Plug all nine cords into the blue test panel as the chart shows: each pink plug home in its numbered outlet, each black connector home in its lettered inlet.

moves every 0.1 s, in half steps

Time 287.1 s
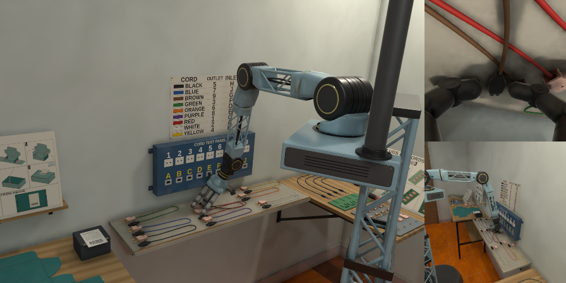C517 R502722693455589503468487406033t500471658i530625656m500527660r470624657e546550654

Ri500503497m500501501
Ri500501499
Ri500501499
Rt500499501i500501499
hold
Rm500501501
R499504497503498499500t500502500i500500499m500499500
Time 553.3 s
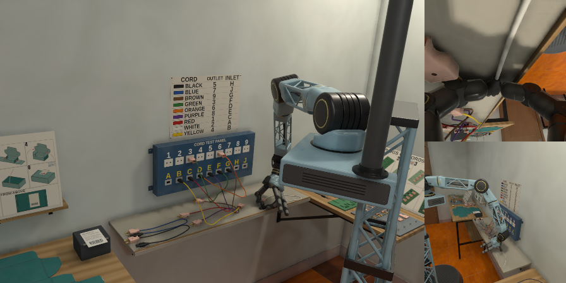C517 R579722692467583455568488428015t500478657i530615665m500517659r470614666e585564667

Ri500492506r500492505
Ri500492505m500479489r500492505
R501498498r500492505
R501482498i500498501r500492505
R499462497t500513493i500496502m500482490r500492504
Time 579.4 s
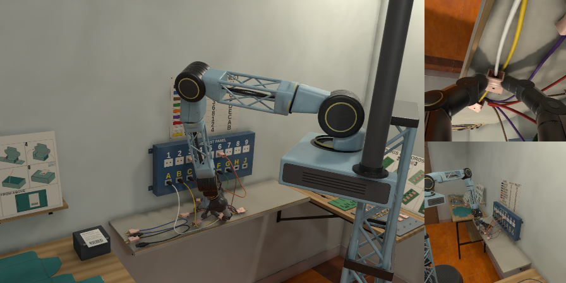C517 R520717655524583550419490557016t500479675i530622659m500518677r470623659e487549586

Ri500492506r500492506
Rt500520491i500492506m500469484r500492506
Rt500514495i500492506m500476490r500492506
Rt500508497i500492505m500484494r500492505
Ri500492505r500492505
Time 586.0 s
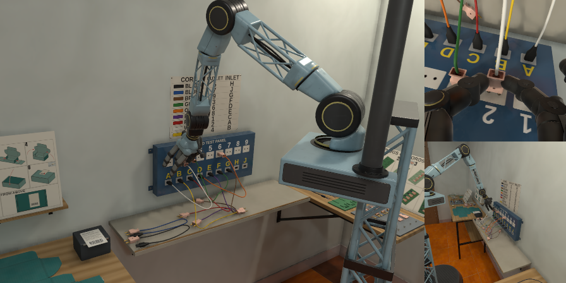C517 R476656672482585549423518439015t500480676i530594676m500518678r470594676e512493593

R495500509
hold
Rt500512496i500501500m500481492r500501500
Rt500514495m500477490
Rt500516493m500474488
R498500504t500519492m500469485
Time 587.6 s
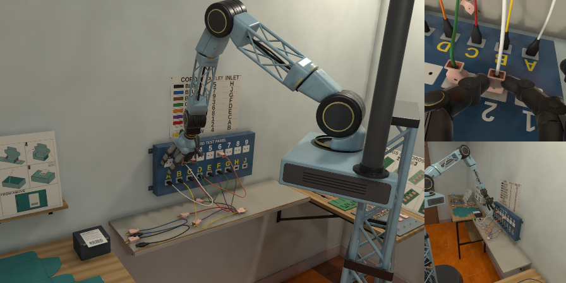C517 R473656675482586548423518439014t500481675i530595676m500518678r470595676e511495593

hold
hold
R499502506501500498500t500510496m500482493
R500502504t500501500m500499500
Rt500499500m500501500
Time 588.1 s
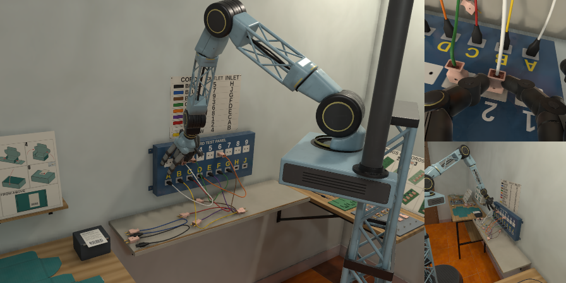C517 R473656675482586548423518439015t500481675i530595676m500519678r470595676e511495592

Rt500499500
Rt500499500m500500499
R500498500t500498500m500500499
R505480496t500494500i500502499m500504500r500502499
R510458485t500490501i500515492m500507500r500515492
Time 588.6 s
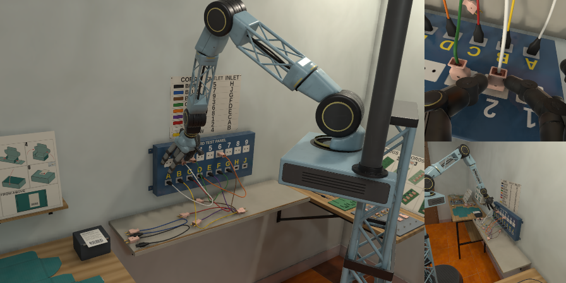C517 R474655675483586549423519439021t500478675i530595676m500522678r470595676e511493591

R528446463t500492501i500517491m500508500r500517491
R544450442500502500500i500517490m500504500r500520488
R557464431498508504500i500515489m500501500r500516489e537442470
R564480426495516504500t500501500i500514489m500498500r500514489e535452478
R570496431494526506500t500505500m500495500
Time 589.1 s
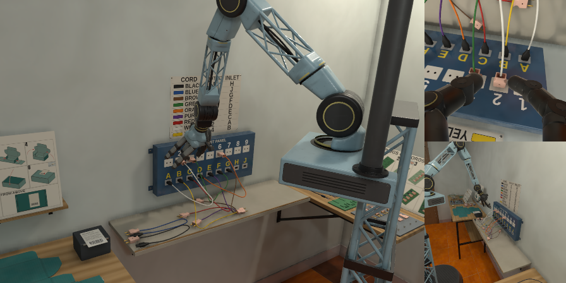C517 R487643658484586549417515446033t500471676i530621660m500527678r470622659e520478584

R572508437493532508500t500509500i500506495m500492500
R568512439492534510500t500511500m500489500
R568512444491536511500t500510500m500489500
R569516449492536510500t500505498i500499501m500492497r500499501e521490516
R568522455493534508500t500501500i500501500m500499500r500500499
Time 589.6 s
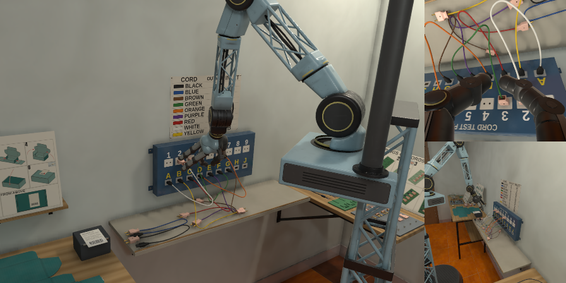C517 R506647643491587548403503475008t500483675i530624657m500514677r470624657e526473585

R563528464494536506500t500502500m500499500
R560534474495536504500t500504499i500499501m500494499r500499500
R560540483496536503500t500513495i500494506m500480492r500499501
R559544489498538504500t500501501i500499500m500500501r500505496
R557546493498538504500t500502499i500499500m500497499r500505496
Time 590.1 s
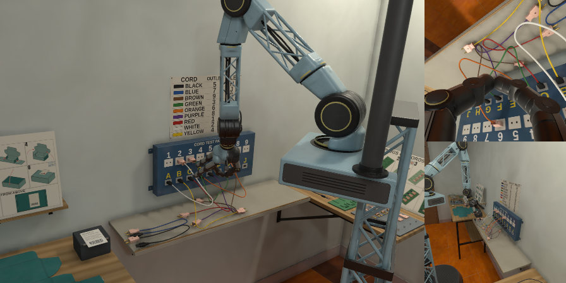C517 R523657637503588547400498510000t500487674i530621660m500509676r470621660e524479592

R557548495497536501500t500499501i500494505m500502501r500499500e486542542
R557548495497536501500t500498501i500503498m500504502r500502498
R555548496499536502500r500503497
R557548497499536502500r500503497
R556548494499538502500r500505496
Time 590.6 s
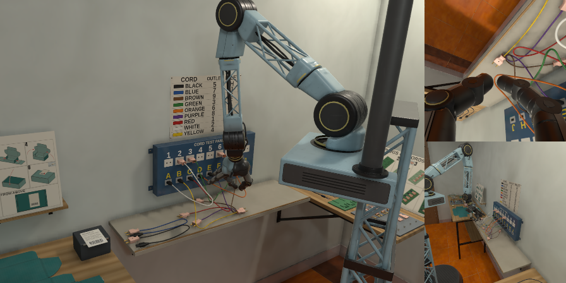C517 R539670635517589542410497543004t500485675i530624657m500513678r470620661e521491604

R557550497499538502500r500505496
R556554501499536502500r500503497e506554563
R556564510499532502500r500504497e514564574
R552572522499528502500
R537576532499518502500
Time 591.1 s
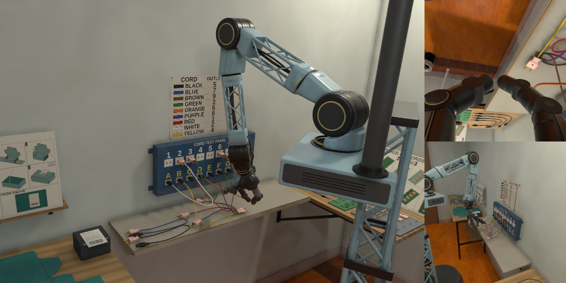C517 R553687638527589535427495568005t500485676i530625657m500513678r470624657e522508620

R526574540499508502500
R519572545
R512570548e516568550
R501560551502500501500
R490546551
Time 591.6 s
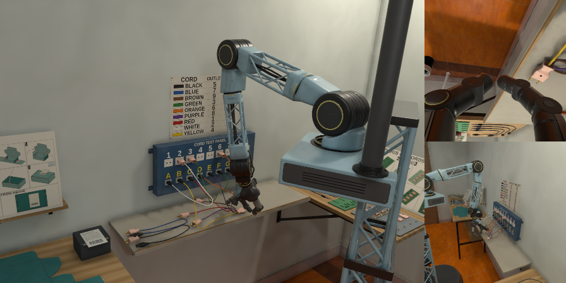C517 R556706651528590535428495570005t500485676i530625657m500513678r470624657e524527633

R479528550
R471514548
R467508548
R466506545t500498500m500502500e481508485
R468506546t500495500m500505500
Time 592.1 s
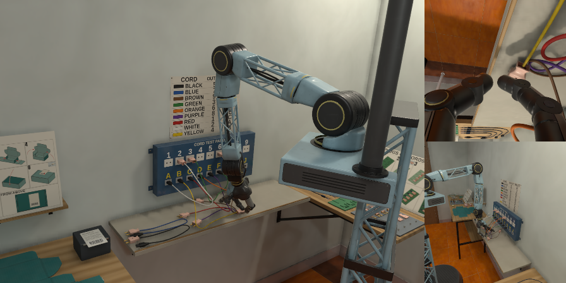C517 R548709664528590535428495570006t500484676i530625657m500514678r470624657e519532630

R468508546t500491500m500509500
R471508541t500491500m500509500
R473504533
R485500519
R496500507
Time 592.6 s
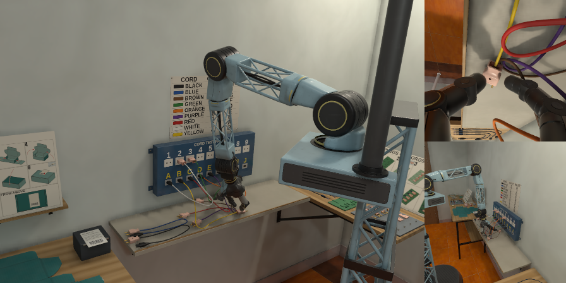C517 R542711673528590535428495570025t500475676i530625657m500523678r470624657e512536624

hold
R500500500
hold
R501502498t500498500m500502500
R508510502507504504500t500496500m500504500
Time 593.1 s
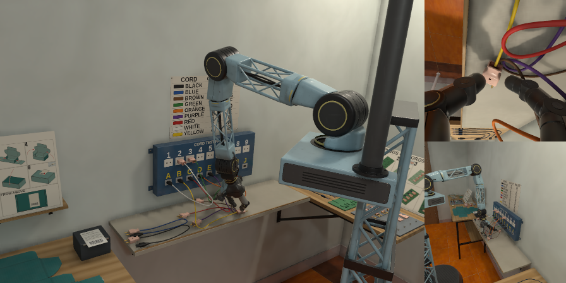C517 R542711673527589536428494569027t500474676i530625657m500524678r470624657e512536624

R511518504513506509500
R507524504511504509500
R501526503
R496518500
hold
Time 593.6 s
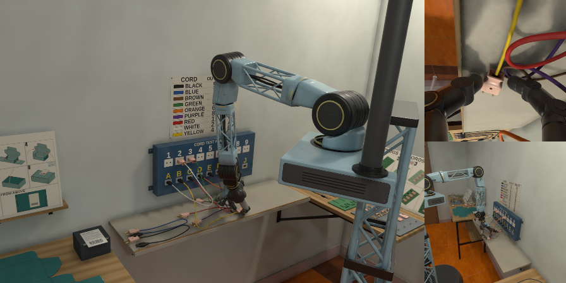C517 R543716673525588541431487571033t500471676i530625657m500527678r470624657e519540633

hold
hold
Rt500499501
Rt500498501
R503502499
R504502500t500500501m500498500
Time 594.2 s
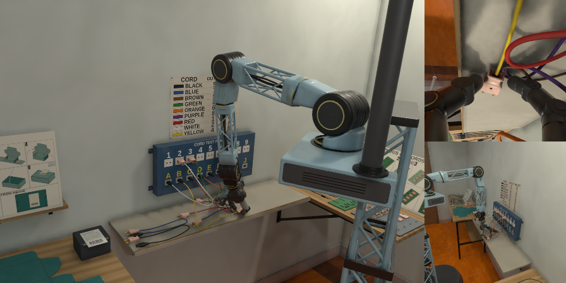C517 R544716673525588541431487571032t500472676i530625657m500527678r470624657e519540633

Rt500504501m500495500
Rt500504500m500494500
Rt500505500m500494500
Rt500506500m500494500
Rm500494500
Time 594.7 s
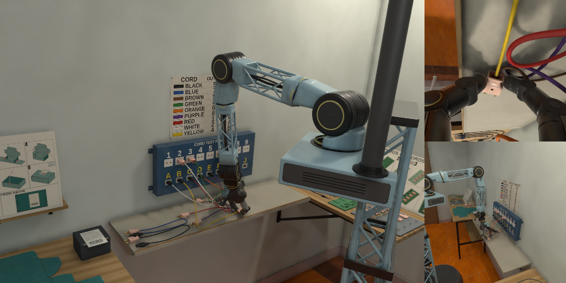C517 R544716673525588541431487571020t500477676i530625657m500520679r470624657e519540633

Rt500505500m500494500
Rt500504498m500492497r500499501
Rt500514495i500497503m500479491r500494505
Rt500522491i500493506m500467484r500493506
Rt500524490i500491507m500465482r500492506
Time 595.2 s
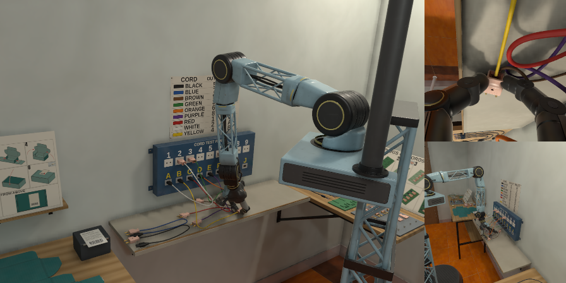C517 R544717673525588541431487571015t500479676i530622659m500517678r470620661e519540633

Ri500492506r500492506
Ri500492506r500492506
Ri500492505r500492505
Ri500492505r500492505
Ri500492505r500492505
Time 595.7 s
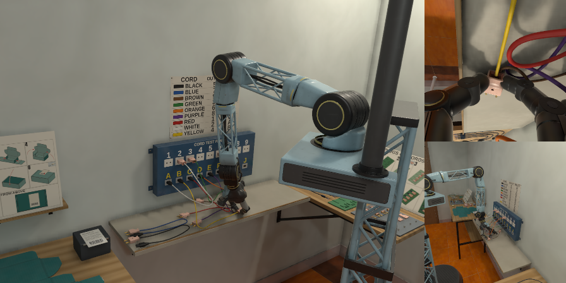C517 R544717673525588541431487571014t500480676i530608669m500517678r470607669e520540633

Ri500492505r500492505
Ri500492505r500492505
R501500498i500493504r500492504
R508492490
R516484479
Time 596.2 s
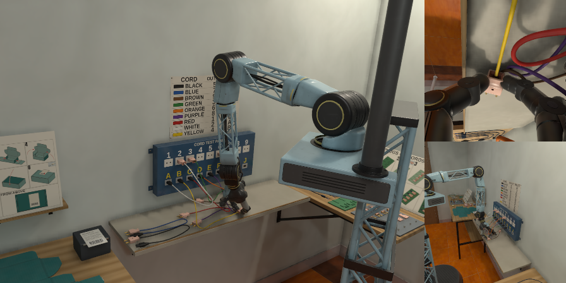C517 R545715672525588541431487571014t500480676i530599675m500517678r470597675e520539633

R519480474i500498500r500497501
R520478472
R516480475i500498500e521478512
R514484478i500498501e519484511
R511492488e509490505
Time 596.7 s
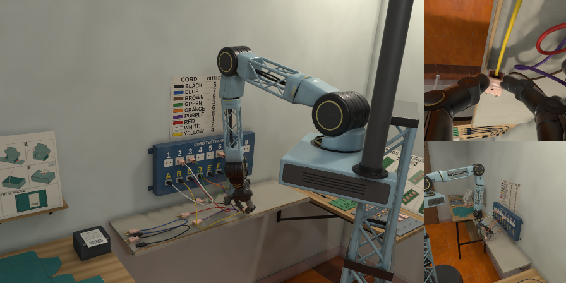C517 R549711666524588541431487571014t500480676i530596675m500517678r470594676e525534636

Re502496501
R501500498500500500500
R500500500
hold
hold
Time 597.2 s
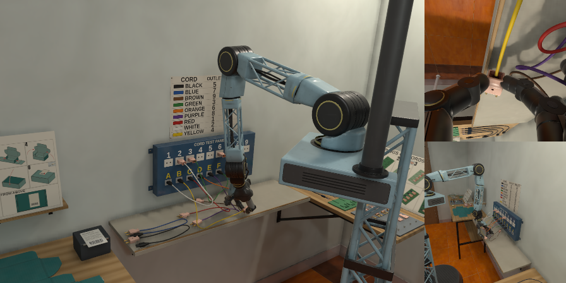C517 R550710665524588541431486571014t500480676i530595676m500517678r470594676e525533636

hold
hold
R512502516499500497500
R523506533499500493500
R529508543499500493500
R527508542499500493500
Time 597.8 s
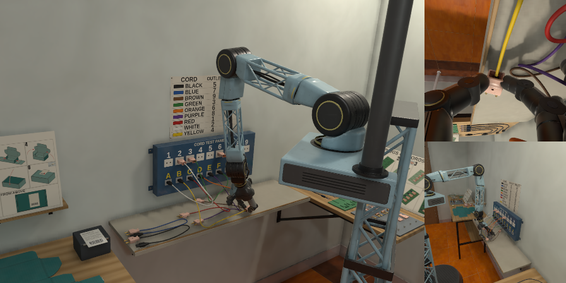C517 R554712671527587540430489571014t500480676i530595676m500517678r470594676e524536636

R530510542499500490500
R528510541499500490500
R519516531499500493500
R513520518r500501500
R507514508501500498500t500517493i500508496m500474488r500508496
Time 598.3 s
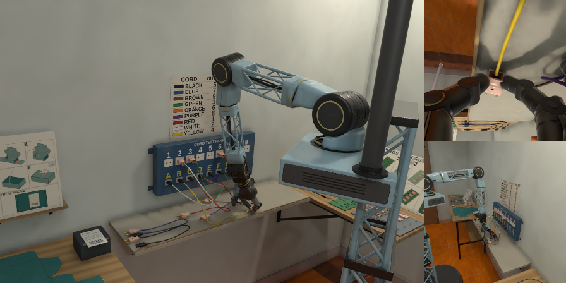C517 R560716680533586539430495571014t500480676i530595676m500517678r470595676e520543634

R504504502t500506498i500517491m500490496r500517491
Rt500498500i500527482m500502500r500522487
Rt500497500i500523484m500504500r500520487
R500500500t500497500r500515488
hold
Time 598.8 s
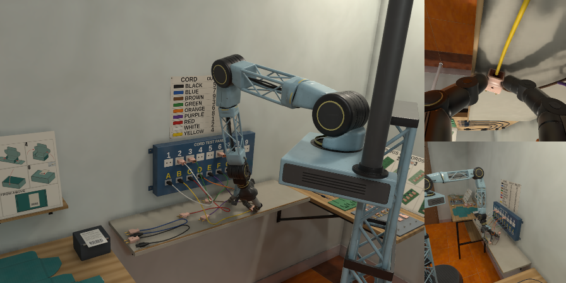C517 R560716680534585540430495571020t500477676i530623659m500521678r470620661e519544634

R500502500m500501500
hold
R500504500
R500506500r500501500
R500506500
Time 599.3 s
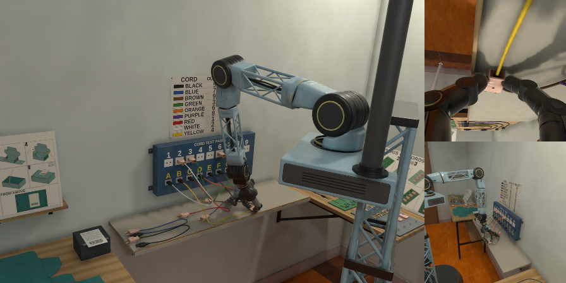C517 R560717680534585540430495571021t500477675i530624657m500522678r470625657e519544634

hold
R499504497t500497501
hold
hold
R501504503498502499500
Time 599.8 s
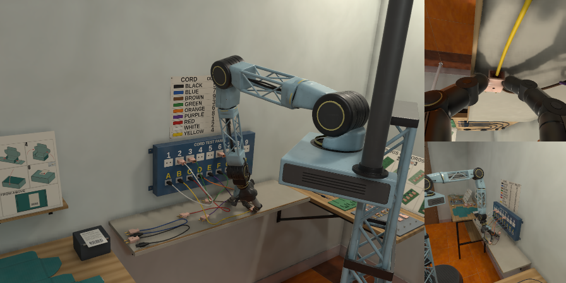C517 R560717680534585539430495571020t500478675i530624657m500522678r470625657e519545633

R499506506496504498500t500499501m500498500
R497504505t500503501m500495500
hold
Rt500499501m500498500
Rt500508497i500497502m500486495r500498501
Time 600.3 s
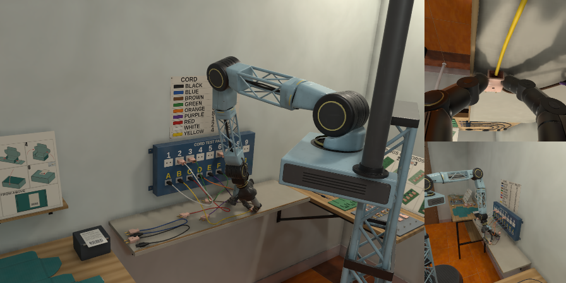C517 R560717681536586537431497572019t500478676i530624657m500520679r470625657e515546630

Rt500517493i500494505m500473488r500495505
Rt500524490i500493506m500465482r500493506
Rt500523490i500492506r500492506
Ri500492506r500492506
Ri500492506r500492506
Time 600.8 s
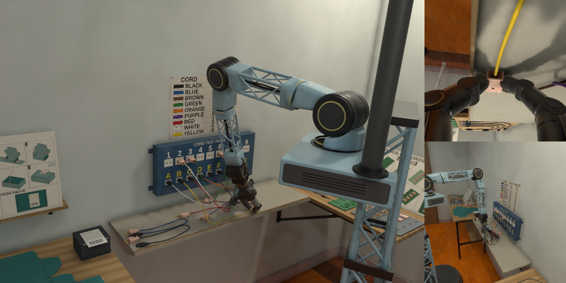C517 R560717681536586537431497572014t500479675i530614666m500517677r470614665e515546630

R500502500i500492505r500492505
R502496488i500492505r500492505
R506486473i500492505r500492505
R509480466t500520492i500492505m500470486r500492505
R510480465t500521491i500492504m500468484r500492505
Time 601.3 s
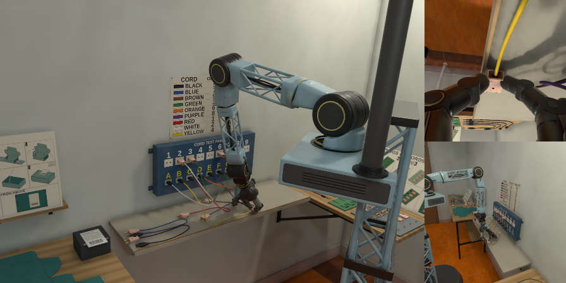C517 R562714675535586538431497572014t500480675i530602673m500517678r470603673e517542631

R508482468t500516494i500494503m500475489r500493504
R507482474t500510497i500495502m500484494r500495502
R506490485i500495502m500485494
hold
Rm500484494r500497501
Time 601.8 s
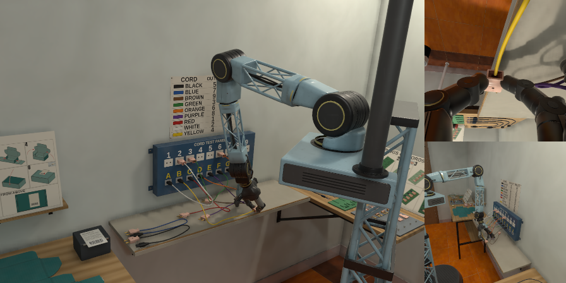C517 R563711671535586538431497572015t500479676i530594676m500517678r470596676e519538632

R498500499
hold
hold
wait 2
R507488479498496499500e509486505
R514478453497494496500e511474504
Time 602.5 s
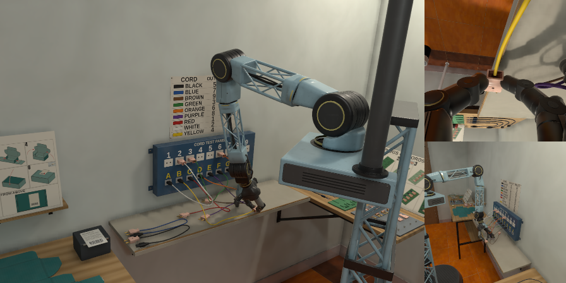C517 R563711669535586538430498571015t500479676i530594677m500517678r470594676e519537632

R519468433497492496500e510468499
R521462420496488498500t500512495i500501500m500482493r500501500
R518454418495484497500t500511496m500484494
R515448424496480495500t500513495m500481492
R505442434497474496500t500515494m500477490
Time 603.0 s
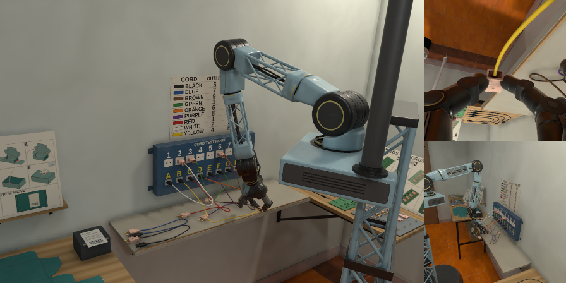C517 R566699651533586539421502561015t500479676i530595677m500517678r470603672e520526629

R495436447498468499500t500518493m500474488r500492504e508444482
R490434460500464500500t500520492m500471486r500492504e514444483
R487436470504462502500t500522491m500468484r500492504
R482436474505460503500t500523490m500467483r500494504
R475434484507458504500r500495503
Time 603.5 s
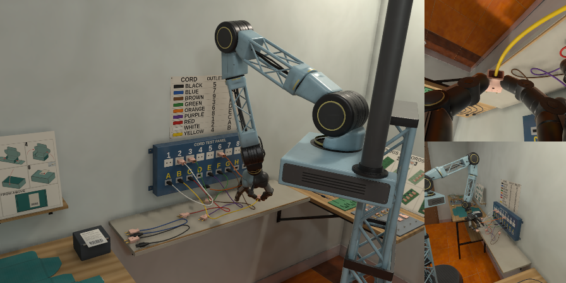C517 R561681642521587546406505534014t500480676i530595677m500517678r470599674e522508621

R470436492504460502500r500495503
R469436494504462502500e527436476
R469436494502464501500
R468438496502464501500
R460444506500462500500
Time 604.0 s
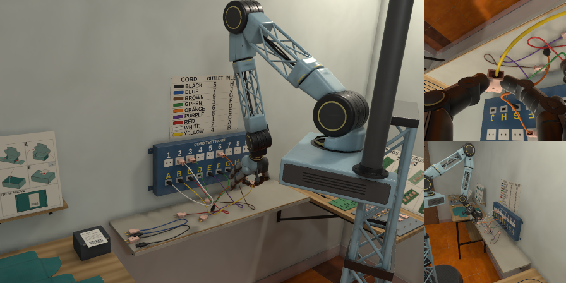C517 R552664640502586551400503499014t500480676i530595677m500517678r470595676e528491612

R454450518500462500500
R444458535500466500500
R436468549500468500500
R431478558500468500500
R431482562499470502500e534484517
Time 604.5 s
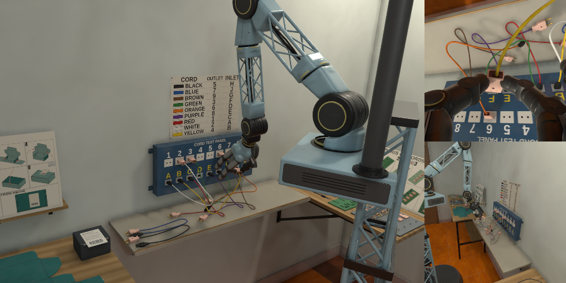C517 R536654650486586549406504467014t500480676i530595677m500517678r470594676e536479607

R432484565499472502500e536488522
R432484565499472502500e534492521
R430484564500470500500e532496525
R431484562500470500500
R437492564499476502500
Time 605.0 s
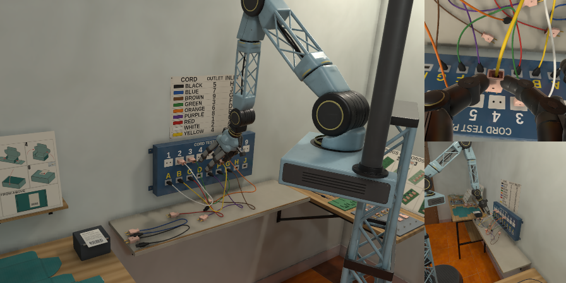C517 R517650668474587543418504442014t500480676i530595677m500517678r470594676e544477612

R442502559499480502500
R450514553501486503500
R460522547
R472526537
R479524530
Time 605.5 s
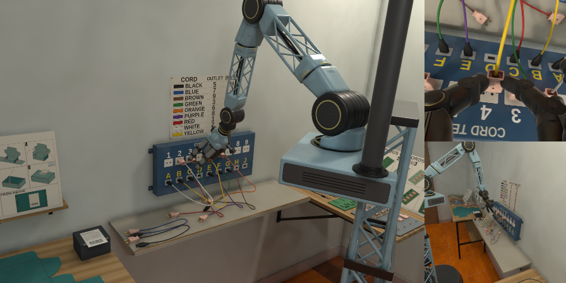C517 R505654681469586540425503434014t500480676i530595677m500517678r470594676e545484621

R489514517
R495504504500500500500t500517493i500499500m500473488r500499500
Rt500515494m500477490
Rt500510496i500498500m500484494r500498501
Ri500499500r500499500
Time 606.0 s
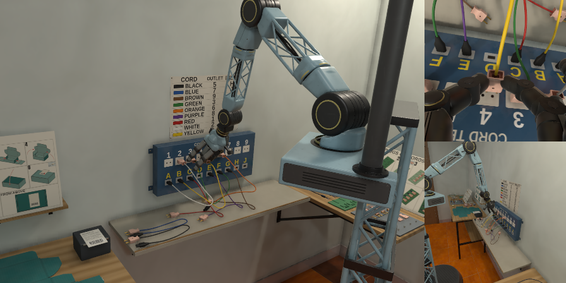C517 R503656683469586540425503434014t500480676i530593677m500517678r470593677e544486623

Ri500501500r500501500
hold
R497500505500502500500
R496498511499504497500
R494498515500504496500
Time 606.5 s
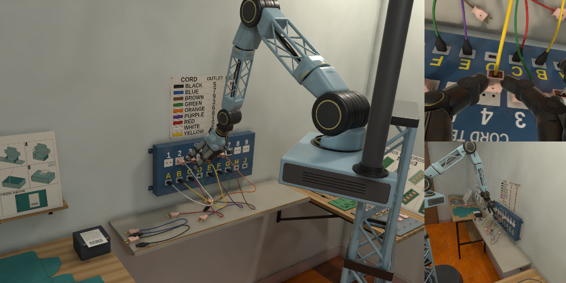C517 R503656685470587540424504436015t500479676i530595677m500517678r470594677e543487622

R493498512499504497500
R494500511
R496500511
R495500509
R494500506
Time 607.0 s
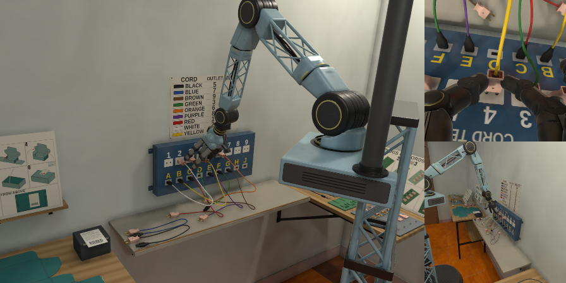C517 R501656688472587540423504437015t500479676i530594677m500517678r470594677e542488622

R494498506
R495498509
hold
Rt500512496m500482493
Rt500514495m500479491
Rt500517493m500476489
R498500504t500520492m500471486
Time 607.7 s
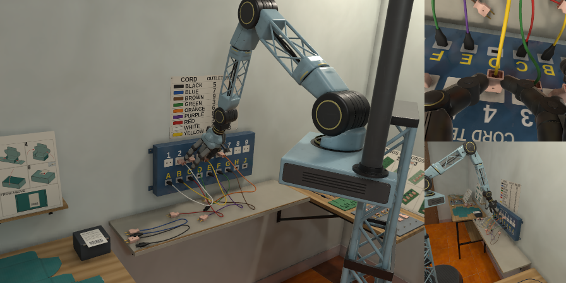C517 R500656689472587540423504437015t500479676i530594677m500517678r470594677e542488622

R494500506t500522491m500468484
R491500511t500523490m500467483
R489502517
R489504517
R490502515
